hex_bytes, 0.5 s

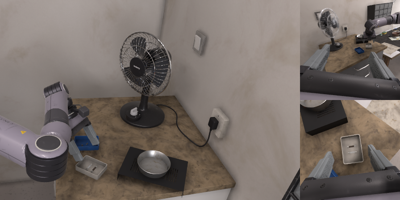R -129 615 685, 51 83 -22, -39 -1 -92, 84. L -554 422 944, 98 7 -21, -22 31 -93, 94. Camera 692, 7 50 86, 99 -13 0

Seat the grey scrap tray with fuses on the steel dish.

7BE81B9737DF80082F1BA800800801800800800000
